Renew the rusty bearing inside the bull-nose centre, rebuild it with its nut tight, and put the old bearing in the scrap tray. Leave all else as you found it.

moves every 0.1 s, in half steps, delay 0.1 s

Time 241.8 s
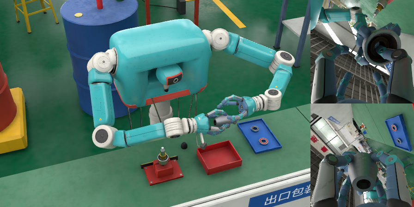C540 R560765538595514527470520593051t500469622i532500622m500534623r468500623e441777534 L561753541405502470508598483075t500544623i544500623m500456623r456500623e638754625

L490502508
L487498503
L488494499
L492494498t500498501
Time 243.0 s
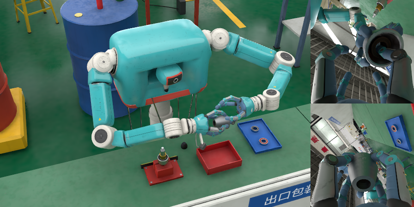C540 R559765537595514527471520594051t500469622i533500622m500534623r468500623e440777534 L559753540405503470509598483076t500545623i544500623m500456623r456500623e638753623

L517494498
L517496496t500496500
L519496496
L519496496t500496499
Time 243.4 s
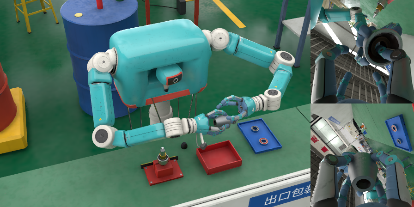C540 R560765538595514527471520594051t500469622i533500622m500534623r468500623e441777534 L561753540405502470508598483075t500545624i544500623m500456623r456500623e638753624

hold
hold
Lt500498499
hold
hold
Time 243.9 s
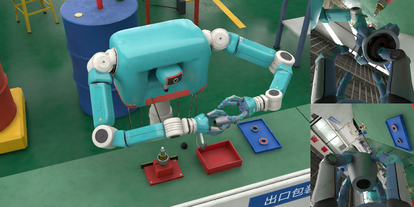C540 R560765537595514527471520593051t500469622i533500622m500534623r468500623e441777534 L562753541405502470507598483074t500543623i544500623m500456623r456500623e638754624

L505492497
L500492498t500498499
L499494504t500498499
L498498508
L499500512
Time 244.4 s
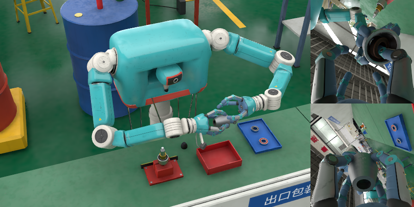C540 R559765538595514527470520593051t500469622i533500622m500534623r468500623e440777534 L561753541405503470508598483075t500544623i544500623m500456623r456500623e638753625

L503500513
L506500510
L507498506
L505498505t500497500
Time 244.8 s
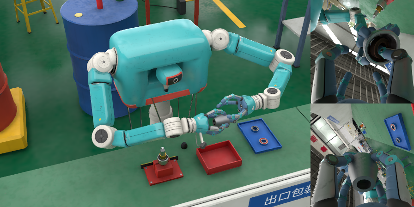C540 R559765539595514528470520593051t500470622i533500622m500535623r468500623e440778535 L561754543405503469509598481075t500544623i544500623m500456623r456500623e639753627

hold
hold
hold
L496498501
L490500500
